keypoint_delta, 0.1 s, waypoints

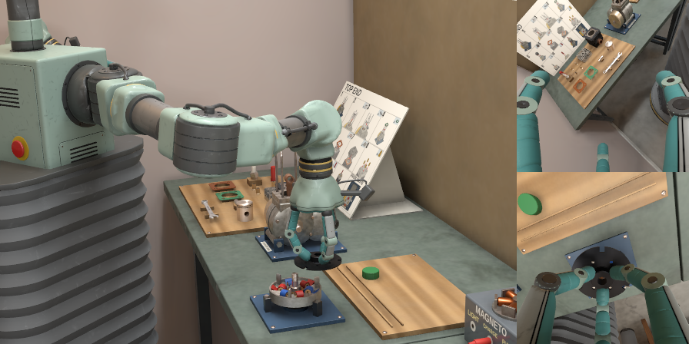R 86 557 1389, 0 100 0, -59 0 -80, 23, tips 0 -20 146, 17 9 146, -17 10 146. L -411 360 2029, 73 66 -16, -21 0 -98, 142, tips 0 82 147, 71 -41 147, -71 -41 147. Base. Camera 669, -1 28 96, 100 4 0

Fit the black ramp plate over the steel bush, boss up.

R459513498480501494516501508t500509496i487493493m514493493 L500501501501500499501499499 B500500501
